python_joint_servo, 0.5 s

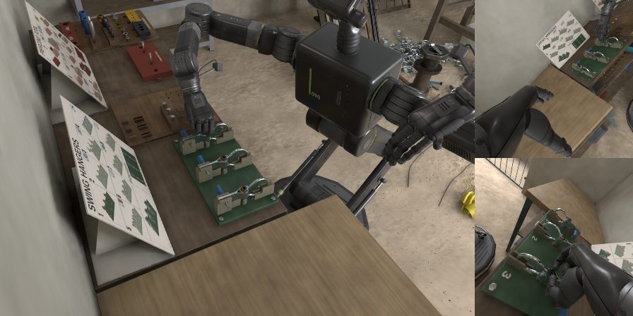R joints 113 63 -98 111 115 -59 -32, 457 -188 59, 0 0 -100, 26 97 0, 3, tips 18 33 106, 18 58 108, 7 44 66, -10 41 59, -22 41 53. L joints 128 80 -55 108 114 -109 12, 326 366 311, 0 0 -100, -87 49 0, 96, tips 15 12 123, 21 -106 124, 4 -106 125, -13 -107 122, -28 -104 102. Torso joints 170. Base. Camera 999 546 861, -48 -52 -71, -75 67 2
right.servo_j([1.980, 1.093, -1.711, 1.940, 2.011, -1.023, -0.556])
right.gripper.move(0.003)
right.move_thumb(0.018, 0.033, 0.106)
right.move_index(0.018, 0.058, 0.108)
right.move_middle(0.007, 0.044, 0.066)
right.move_ring(-0.010, 0.041, 0.059)
right.move_little(-0.022, 0.041, 0.053)
left.servo_j([2.226, 1.402, -0.953, 1.886, 1.997, -1.900, 0.204])
left.gripper.move(0.096)
left.move_thumb(0.015, 0.012, 0.123)
left.move_index(0.021, -0.106, 0.124)
left.move_middle(0.004, -0.106, 0.125)
left.move_ring(-0.013, -0.107, 0.122)
left.move_little(-0.028, -0.104, 0.102)
torso.move(0.170)
base.move(0.000, 0.000, 0.000)

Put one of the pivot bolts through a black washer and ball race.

right.gripper.move(0.012)
right.move_thumb(0.018, 0.028, 0.107)
right.move_index(0.018, 0.065, 0.108)
right.move_middle(0.007, 0.044, 0.073)
right.move_ring(-0.010, 0.041, 0.062)
right.move_little(-0.021, 0.039, 0.058)
